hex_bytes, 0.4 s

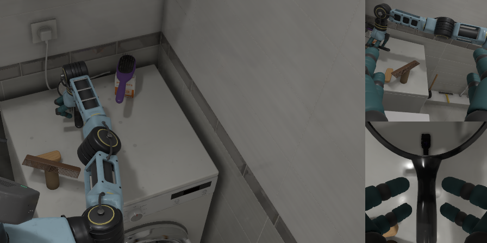R -200 1438 1246, -3 99 14, 97 0 23, 33, tips 19 -25 110, 19 24 110, -19 25 110, -19 -25 110. L -505 1171 881, 94 9 34, 35 -28 -89, 112, tips 19 66 131, 19 -66 131, -19 -66 131, -19 66 131. Camera 1521, 8 75 65, 99 -11 0

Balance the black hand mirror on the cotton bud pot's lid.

812805777800800800AAB8007FA811800800800800800800800800800800800800800800800000800800800800800800800800800800800800
